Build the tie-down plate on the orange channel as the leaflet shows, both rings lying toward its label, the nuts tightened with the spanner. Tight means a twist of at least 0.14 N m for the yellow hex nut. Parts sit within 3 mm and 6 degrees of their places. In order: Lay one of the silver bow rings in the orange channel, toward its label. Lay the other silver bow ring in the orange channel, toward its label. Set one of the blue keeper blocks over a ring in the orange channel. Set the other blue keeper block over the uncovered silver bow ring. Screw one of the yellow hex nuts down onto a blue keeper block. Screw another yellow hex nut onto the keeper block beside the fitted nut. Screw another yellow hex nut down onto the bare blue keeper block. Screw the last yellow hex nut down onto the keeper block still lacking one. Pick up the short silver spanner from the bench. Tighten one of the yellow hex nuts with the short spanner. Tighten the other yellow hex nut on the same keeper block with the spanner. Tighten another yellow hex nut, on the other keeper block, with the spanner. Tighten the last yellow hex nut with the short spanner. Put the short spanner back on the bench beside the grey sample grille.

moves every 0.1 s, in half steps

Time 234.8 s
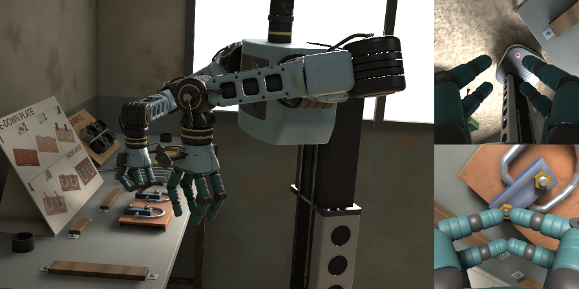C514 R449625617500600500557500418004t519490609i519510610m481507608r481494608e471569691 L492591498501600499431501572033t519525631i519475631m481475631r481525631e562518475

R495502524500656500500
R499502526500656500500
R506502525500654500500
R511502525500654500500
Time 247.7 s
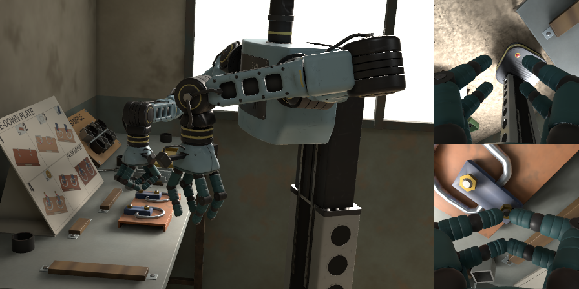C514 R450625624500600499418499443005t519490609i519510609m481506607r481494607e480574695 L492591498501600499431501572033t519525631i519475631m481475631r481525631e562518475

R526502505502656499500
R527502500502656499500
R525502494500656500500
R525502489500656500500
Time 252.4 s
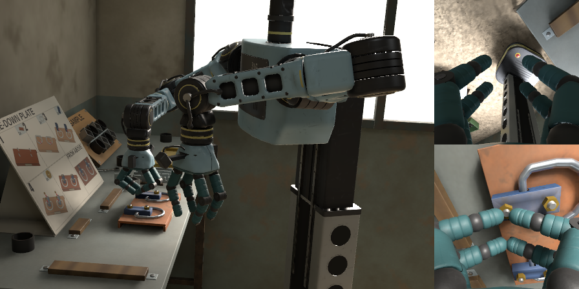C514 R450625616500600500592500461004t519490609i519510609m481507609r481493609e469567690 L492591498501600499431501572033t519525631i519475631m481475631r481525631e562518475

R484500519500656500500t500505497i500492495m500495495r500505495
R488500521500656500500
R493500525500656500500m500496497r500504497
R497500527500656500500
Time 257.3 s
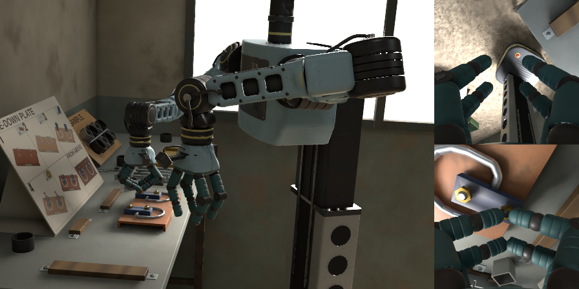C514 R451625624500600499406500466004t519490610i519510610m481507609r481493609e479574695 L492591498501600499431501572033t519525631i519475631m481475631r481525631e562518475

R525502504500644500500
R518500501500604500500m500496496r500504496
hold
R506502501502522499500
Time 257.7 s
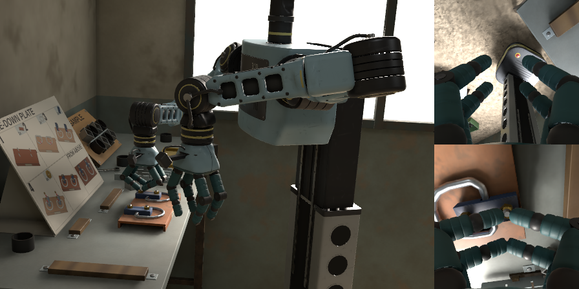C514 R454625624500600499405500531004t519490610i519510610m481506607r481494608e483578695 L492591498501600499431501572033t519525631i519475631m481475631r481525631e562518475

hold
hold
hold
R502478503t500503498i500495497m500498499r500502499
R501454504500500500500t500499500i500499500m500500501r500500501
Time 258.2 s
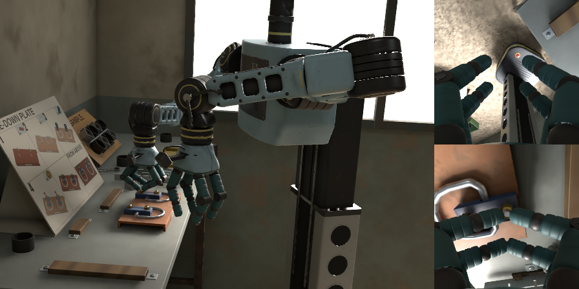C514 R454625624500600500406500533004t519490610i519511610m481506607r481494607e483578695 L492591498501600499431501572033t519525631i519475631m481475631r481525631e562518475

R494436519500510500500t500497500i500502500m500502500r500498500
R488438538500520500500t500493501i500507501m500507500r500493500
R483458557500532500500m500507500r500493500
R478478571500540500500
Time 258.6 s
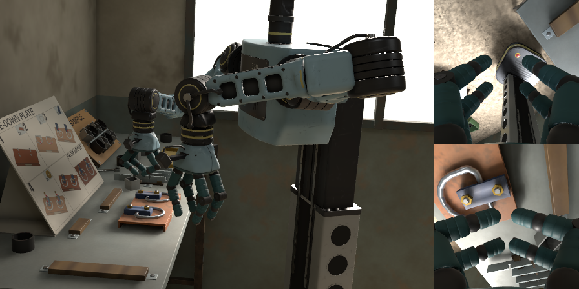C514 R453616628500600500408500539009t519487610i519512610m481510608r481490608e483574698 L492591498501600499431501572033t519525631i519475631m481475631r481525631e562518475

R474492579500546500500m500503501r500497501
R472498580500548500500
R472498580500548500500t500501500
R472498580503546500500
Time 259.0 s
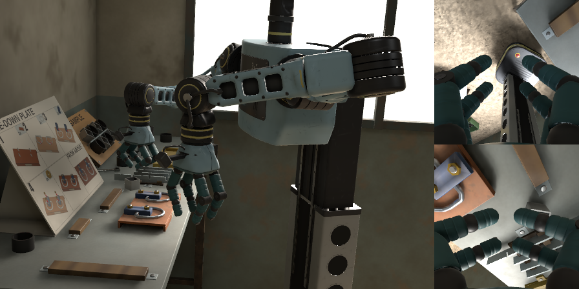C514 R447614642500600499424501565013t519485610i519515610m481514609r481486609e488566707 L492591498501600499431501572033t519525631i519475631m481475631r481525631e562518475

R472498580503546500500r500499500
R474500579501546502500
R473500582500548500500e522428536
R472498580500548500500e516422533
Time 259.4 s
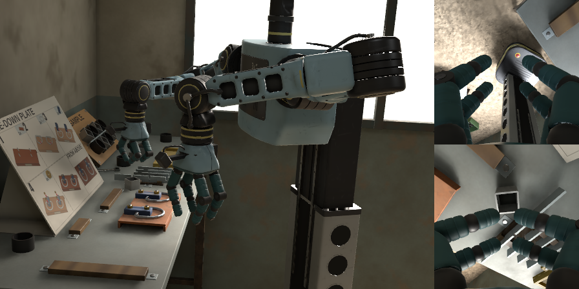C514 R443615655500600499444500583012t519486609i519515610m481514609r481486609e492557714 L492591498501600499431501572033t519525631i519475631m481475631r481525631e562518475

R472498580500548500500e512418526
R474498579501546502500
R474498579501546502500
R472498580500546500500
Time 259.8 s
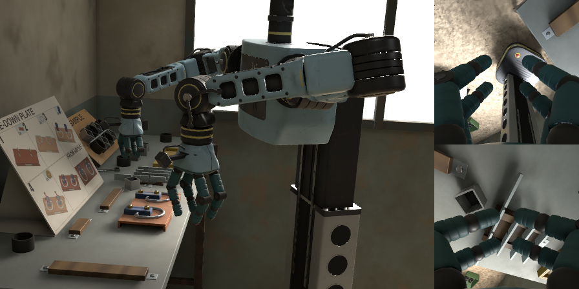C514 R438615668500600500468500595012t519486609i519515610m481514609r481485609e494542718 L492591498501600499431501572033t519525631i519475631m481475631r481525631e562518475

R460500577500548500500
R444506573501546502500
R422514562501542502500
R401524548501536502500
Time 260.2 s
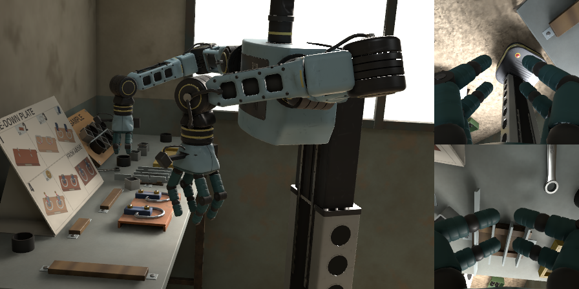C514 R429615681500600499494501600012t519486609i519515610m481514609r481485609e494543718 L492591498501600499431501572033t519525631i519475631m481475631r481525631e562518475

R391530528500528500500
R388532510502520499500
R394528498503512500500
R404524494504508502500
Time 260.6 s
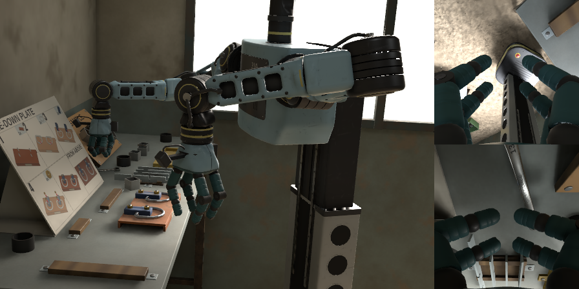C514 R410620685501600498509502600012t519486609i519515610m481514609r481485609e484564706 L492591499501600499431501572033t519525631i519475631m481475631r481525631e562518475

R412518492
R420514492
R431510491
R443508490
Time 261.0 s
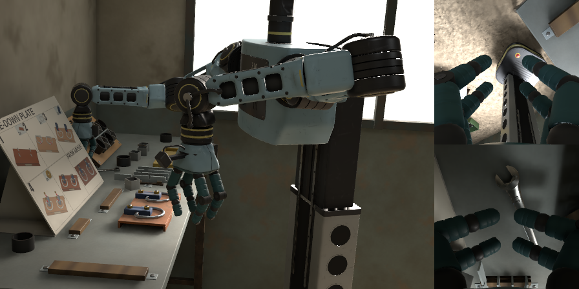C514 R397624684501600499511501599012t519486609i519515610m481514609r481485609e472567694 L492591498501600499431501572033t519525631i519475631m481475631r481525631e562518475

R464504492
hold
hold
hold
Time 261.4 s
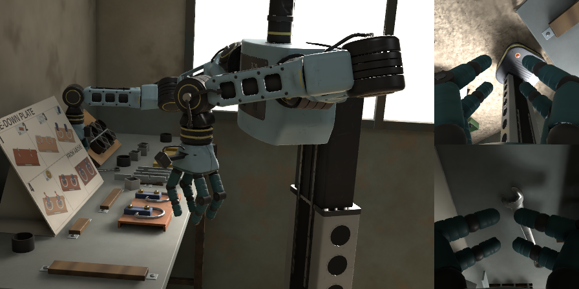C514 R392624683500600500511500599012t519486609i519515610m481514609r481485609e468566690 L492591498501600499431501572033t519525631i519475631m481475631r481525631e562518475

hold
hold
hold
R501514504500496500500t500505499i500494499m500495500r500505500
R500528510500492500500
